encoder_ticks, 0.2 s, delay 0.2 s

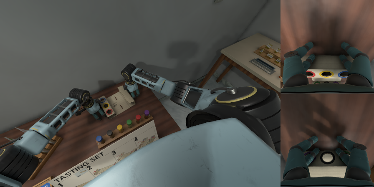R joints 32 24 -40 70 35 -85 -157, 508 -227 795, 0 -3 -100, -100 -4 0, 45, tips 19 -30 131, 19 31 131, -19 31 131, -19 -30 131. L joints 53 10 -79 59 -119 69 51, 499 20 797, 1 -13 -99, 100 4 0, 68, tips 19 42 131, 19 -43 131, -19 -42 131, -19 42 131. Torso joints 786. Base. Camera 112 -39 1473, 45 -29 -84, -54 -84 0
2410,2316,1595,2844,2447,1077,259,45,19,-30,131,19,31,131,-19,31,131,-19,-30,131,2646,2160,1153,2717,692,2829,2625,68,19,42,131,19,-43,131,-19,-42,131,-19,42,131,786,0,0,2048

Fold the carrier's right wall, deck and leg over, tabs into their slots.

2412,2322,1606,2893,2469,1040,274,45,19,-30,131,19,31,131,-19,31,131,-19,-31,131,2646,2156,1154,2715,692,2827,2626,68,19,42,131,19,-42,131,-19,-42,131,-19,42,131,786,0,0,2048
